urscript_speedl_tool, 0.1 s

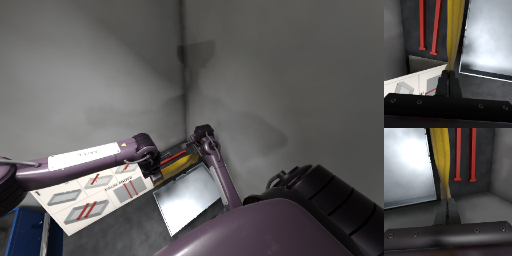R 25 613 417, -13 97 19, -53 -22 81, 3. L -179 612 280, -12 98 18, 54 22 -81, 3. Base. Camera 1644, 0 71 70, 100 0 0

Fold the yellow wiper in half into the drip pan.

speedl(in_tool([-0.001, -0.016, 0.063, 0.00, 0.00, 0.00]), a=5) # right
rq_move(244) # right
speedl(in_tool([-0.003, 0.013, 0.069, 0.00, 0.00, 0.00]), a=5) # left
rq_move(245) # left
set_base([0.000, 0.000, 0.00])
